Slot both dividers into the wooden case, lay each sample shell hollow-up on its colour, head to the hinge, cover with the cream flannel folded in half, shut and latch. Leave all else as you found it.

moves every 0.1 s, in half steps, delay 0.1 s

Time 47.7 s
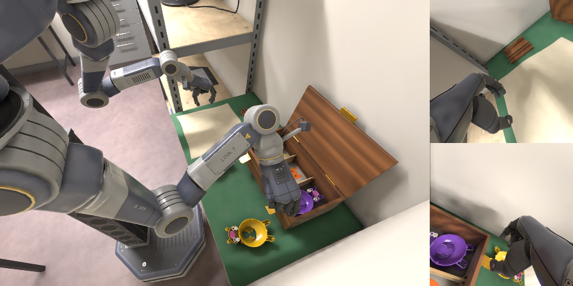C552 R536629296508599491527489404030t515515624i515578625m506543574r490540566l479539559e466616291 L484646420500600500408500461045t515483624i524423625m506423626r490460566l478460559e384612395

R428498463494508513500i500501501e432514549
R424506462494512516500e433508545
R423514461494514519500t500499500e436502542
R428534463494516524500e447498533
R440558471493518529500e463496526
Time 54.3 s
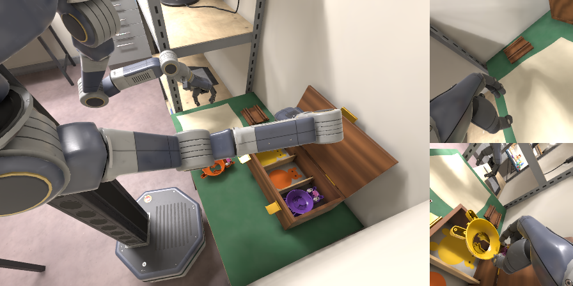C552 R554629358519596521463487592016t515525624i515566625m507545563r490542556l478542551e484594316 L484646420500600500408501461045t515483624i524423625m506423626r490460566l478460559e384612395

R499516499
R500536500500498500500
R500550500
R499558499
R497562497
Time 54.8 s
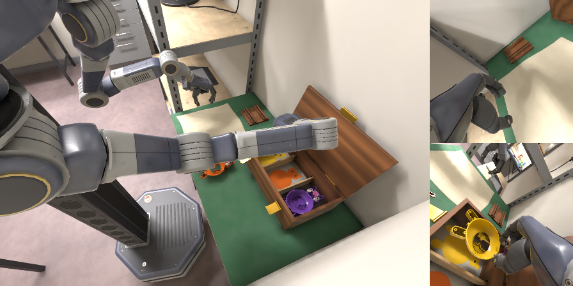C552 R554639359519596521462487592016t515525624i515566625m507545563r490542556l478542551e484596314 L484646420500600500408500461045t515483624i524423625m506423626r490460566l478460559e384612395

R499558499
R499552499
R497542497
R497532497
R499520499
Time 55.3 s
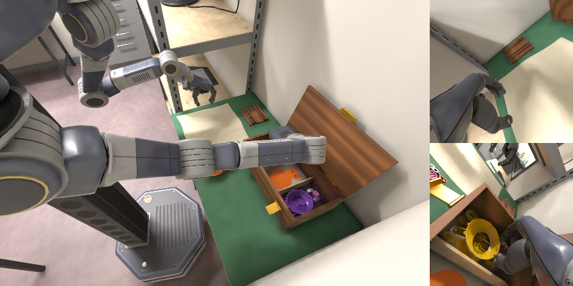C552 R554653359519596521462487592016t515525624i515566625m507545563r490542556l478542551e484597311 L484646420500600500408501461045t515483624i524423625m506423626r490460566l478460559e384612395

R499508499
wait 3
Rt501505499i501495499
Rt499500500i500499500
R499500499t500498500i500501500
R499496499t500497500i500502500
R497480497t500496500i500504500
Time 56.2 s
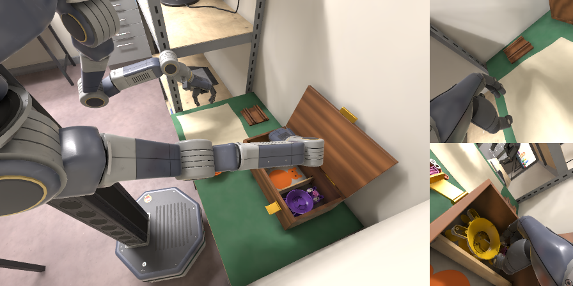C552 R554653359519596521462487592019t515523624i515568625m507545563r490542556l478542551e485597311 L484646420500600500408500461045t515483624i524423625m506423626r490460566l478460559e384612395

R497458497t500501500i500501500
R493432496t500494500i500509500m500499503r500499502l500499502e488498519
R483412493t500496500i500505500m500499506r500500503l500499503e483500522
R454416486499500499500t500494500i500507500r500499503e463518518
R428432479496498499500m500500506r500499507l501499505e444534512
